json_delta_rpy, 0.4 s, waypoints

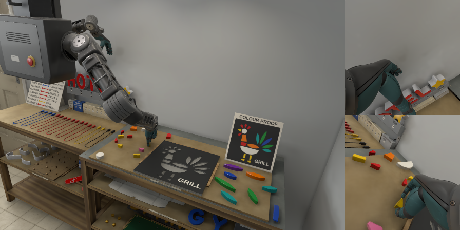R 326 -417 37, 0 0 -100, 95 32 0, 19, tips 15 23 125, 15 71 126, 6 43 74, -10 41 66. L 540 61 481, 0 0 -100, -100 0 0, 96, tips 15 12 123, 21 -106 124, 4 -106 125, -13 -107 122. Base. Camera -759 -1003 737, 85 35 -38, 41 -91 7

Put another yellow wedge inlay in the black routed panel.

{"right": {"position": {"x": 0.5, "y": -0.7, "z": -4.5}, "rotation": {"roll": -0.1, "pitch": -0.1, "yaw": 0.0}, "grip": 0.00, "thumb": {"thumb_x": 0.0, "thumb_y": 6.1, "thumb_z": -0.4}, "index": {"index_x": 0.5, "index_y": -9.6, "index_z": -1.2}, "middle": {"middle_x": -0.3, "middle_y": 0.3, "middle_z": -0.2}, "ring": {"ring_x": 0.0, "ring_y": 0.3, "ring_z": -0.8}}, "left": {"position": {"x": 0.3, "y": -0.2, "z": 0.1}}, "base": {"forward": 0.1, "left": 0.1, "turn_left": 0.0}}
